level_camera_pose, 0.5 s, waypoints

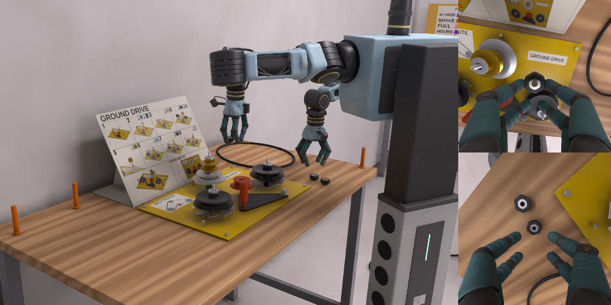R 308 540 1630, 1 100 0, -97 1 -24, 39, tips 19 -28 131, 19 28 131, -19 28 131, -19 -28 131. L 27 442 1560, 0 100 0, 45 0 89, 27, tips 19 21 132, 19 -22 131, -19 -13 130, -19 13 129. Base. Camera 608, 1 30 95, 100 -2 0
R577635658501600500403501476039t500500500i500500500m500500500r500500500 L507611640500600500545500589027t500500500i500500500m500500500r500500500 B500500500

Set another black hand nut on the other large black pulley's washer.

R577636658500600500403500476039r500499500 L507611640500600500545500589012t500494499i500508498
